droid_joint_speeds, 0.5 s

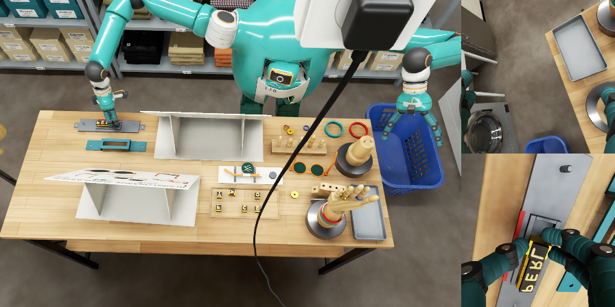R joints 108 133 -124 97 106 -56 -42, 247 -659 915, 22 1 -97, 92 34 21, 15, tips 0 -18 146, 12 12 145, -12 17 147. L joints 68 92 -23 127 -102 95 -68, 453 346 1170, 63 16 -76, -34 -82 -46, 126, tips 0 75 145, 12 -74 147, -12 -74 147. Torso joints 473. Base. Camera 960 -209 2066, -45 1 -89, -1 100 1

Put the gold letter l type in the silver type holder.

[-0.07, -0.29, 0.01, -0.18, 0.04, -0.24, 0.09, 1.00, 0.000, 0.000, 0.000, 0.000, 0.000, 0.000, 0.000, 0.003, 0.001, 0.00, 0.00, 0.00, 0.00, 0.00, 0.00, 0.00, 0.00, 0.000, 0.000, 0.000, 0.000, 0.000, 0.000, 0.000, 0.000, 0.000, 0.000, 0.000, 0.000, 0.000]
